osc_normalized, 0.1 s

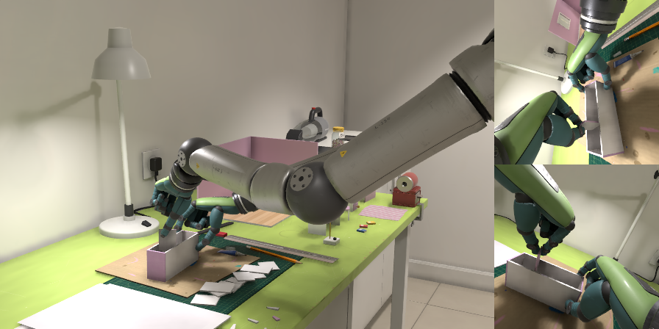R 760 77 54, 29 42 -86, 91 16 39, 26, tips 15 21 124, 15 81 126, 6 44 66, -10 42 59, -22 40 54. L 753 168 104, 33 24 -91, -65 75 -4, 0, tips 15 -38 125, 17 -51 125, 6 -45 65, -10 -42 57, -22 -41 52. Camera -103 1117 506, 55 -81 -20, -83 -56 0

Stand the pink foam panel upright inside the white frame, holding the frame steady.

[0.000, 0.000, 0.000, 0.000, 0.000, 0.000, 0.77, 0.000, 0.000, 0.000, 0.000, 0.000, 0.000, 0.000, 0.000, 0.000, 0.000, 0.000, 0.000, 0.000, 0.000, 0.000, 0.001, -0.002, -0.015, 0.002, -0.001, -0.071, 1.00, 0.000, 0.000, 0.000, 0.000, 0.000, 0.000, 0.000, 0.000, 0.000, 0.000, 0.000, 0.000, 0.000, 0.000, 0.000]
